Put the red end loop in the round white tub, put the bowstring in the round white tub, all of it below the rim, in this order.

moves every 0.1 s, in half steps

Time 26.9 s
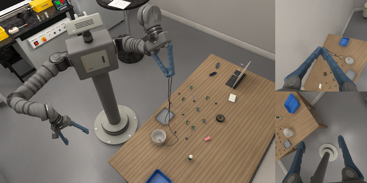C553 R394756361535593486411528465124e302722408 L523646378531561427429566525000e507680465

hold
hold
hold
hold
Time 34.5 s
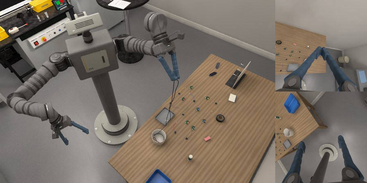C553 R394756361535593486411528465124e302722408 L531661385532568434430470435000e518688470

hold
hold
hold
hold
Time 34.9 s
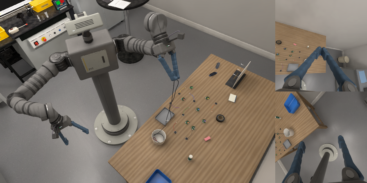C553 R394756361535593486411528465124e302722408 L531661385532568434430470435000e518688470

hold
hold
hold
hold
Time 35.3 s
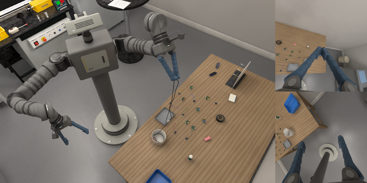C553 R394756361535593486411528465124e302722408 L531661385532568434430470435000e518688470

hold
hold
hold
hold
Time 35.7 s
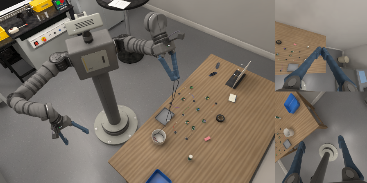C553 R394756361535593486411528465124e302722408 L531661385532568434430470435000e518688470

hold
hold
hold
hold
